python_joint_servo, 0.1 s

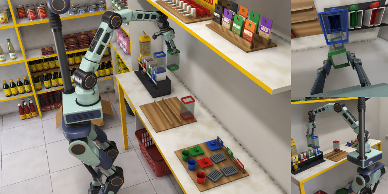R joints -31 34 -9 72 2 55 9, 640 268 301, 33 8 -94, -25 97 -1, 57. Torso joints 369. Base. Camera 46 -1568 1226, 17 81 -56, 97 -23 -3
arm.servo_j([-0.541, 0.589, -0.157, 1.259, 0.027, 0.961, 0.156])
arm.gripper.move(0.057)
torso.move(0.369)
base.move(0.000, 0.000, 0.000)

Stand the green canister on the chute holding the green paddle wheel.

arm.servo_j([-0.632, 0.621, -0.174, 1.163, -0.002, 1.027, 0.286])
arm.gripper.move(0.051)
